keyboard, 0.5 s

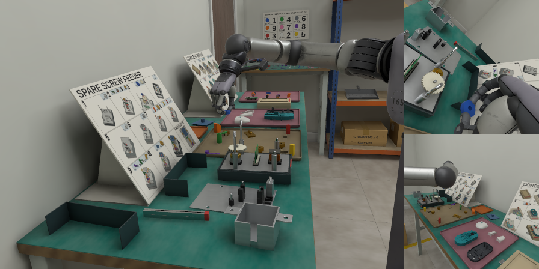R 52 230 895, 1 100 0, -59 0 -81, 8, tips 15 24 90, 15 53 91, 5 37 54, -8 35 49. Base. Camera 369, -2 30 95, 100 6 0

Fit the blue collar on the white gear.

> d14 f48 s46 e6 x8
